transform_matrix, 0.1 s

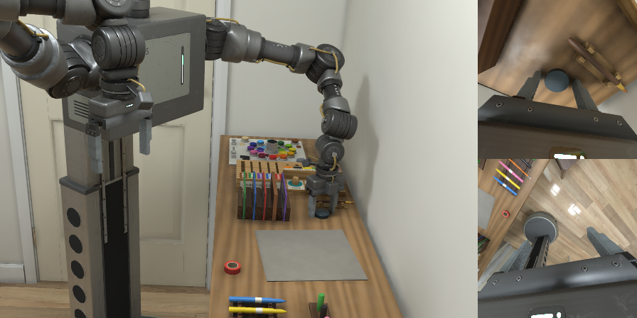R 361 -349 406, 0 0 -100, 0 -100 0, 110. L 431 394 14, 0 0 -100, 48 88 0, 63. Base. Camera 1106 -1029 833, -53 75 -39, 81 59 5
right matrix: 1.000 0.000 0.000 0.361 0.000 -1.000 0.000 -0.349 0.000 0.000 -1.000 0.406; gripper: 0.110
left matrix: -0.879 0.477 0.001 0.431 0.477 0.879 0.001 0.394 0.000 0.002 -1.000 0.014; gripper: 0.063
base: 0.000 0.000 0.000

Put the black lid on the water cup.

left matrix: -0.879 0.476 0.002 0.431 0.476 0.879 0.002 0.394 -0.001 0.002 -1.000 0.014; gripper: 0.023
